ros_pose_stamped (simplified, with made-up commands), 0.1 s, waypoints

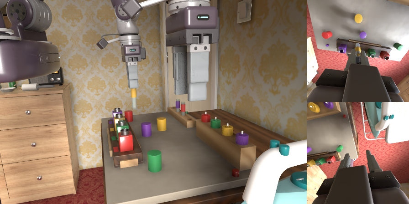R 407 -323 229, 0 0 -100, 0 -100 0, 50. L 370 46 195, 2 0 -100, -1 -100 0, 17. Base. Camera 262 -658 291, 23 95 -22, 97 -25 -4
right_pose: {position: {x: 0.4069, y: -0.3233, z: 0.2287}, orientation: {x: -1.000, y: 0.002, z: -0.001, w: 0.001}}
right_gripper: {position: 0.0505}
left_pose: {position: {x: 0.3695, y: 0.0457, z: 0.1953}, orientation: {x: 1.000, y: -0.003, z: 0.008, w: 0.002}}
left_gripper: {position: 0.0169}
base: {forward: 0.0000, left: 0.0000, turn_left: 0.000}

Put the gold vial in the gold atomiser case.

right_pose: {position: {x: 0.4075, y: -0.3230, z: 0.2281}, orientation: {x: -1.000, y: 0.001, z: -0.001, w: 0.002}}
left_pose: {position: {x: 0.3262, y: 0.0410, z: 0.2017}, orientation: {x: 1.000, y: 0.000, z: -0.001, w: 0.000}}
left_gripper: {position: 0.0000}
base: {forward: 0.0007, left: 0.0000, turn_left: -0.001}
